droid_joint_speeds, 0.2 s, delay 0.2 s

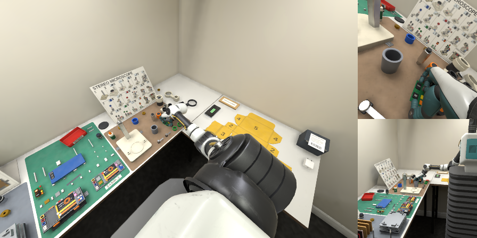R joints 18 28 68 46 -56 -23, 512 -411 778, -2 12 -99, 99 15 -1, 29, tips 16 16 107, 16 77 108, 6 43 75, -10 40 66, -21 39 60. Torso joints 405. Base. Head -47 49. Camera 50 -62 1504, 45 -48 -76, -73 -69 1

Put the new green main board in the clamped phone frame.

[0.00, 0.00, 0.00, 0.00, 0.00, 0.00, 0.77, 0.001, 0.027, -0.001, -0.001, -0.027, -0.001, 0.000, 0.000, 0.000, 0.000, 0.000, 0.000, 0.000, 0.000, 0.000, 0.000, 0.000, 0.000, 0.00, 0.00, 0.00]
